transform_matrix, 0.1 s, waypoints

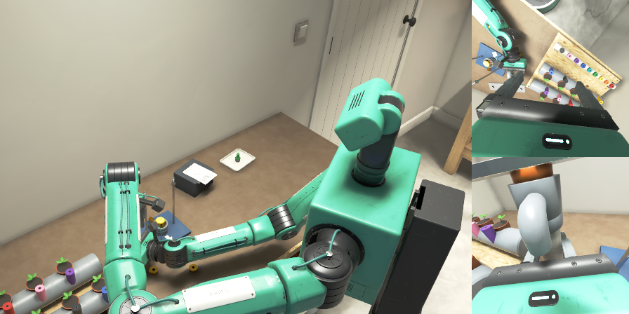R 744 84 89, 98 9 -20, 9 -100 1, 38. L 585 242 350, 0 0 -100, 0 100 0, 110. Base. Camera 14 989 1346, 28 -74 -61, -91 -41 7
right matrix: 0.201 0.091 0.975 0.744 0.026 -0.996 0.088 0.084 0.979 0.008 -0.203 0.089; gripper: 0.038
left matrix: -1.000 0.000 -0.002 0.585 0.000 1.000 -0.001 0.242 0.002 -0.001 -1.000 0.350; gripper: 0.110
base: 0.000 0.000 0.000

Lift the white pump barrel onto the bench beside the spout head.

right matrix: 0.202 0.089 0.975 0.744 0.027 -0.996 0.086 0.083 0.979 0.009 -0.203 0.070; gripper: 0.000
left matrix: -1.000 0.000 -0.001 0.585 0.000 1.000 0.000 0.242 0.001 0.000 -1.000 0.350
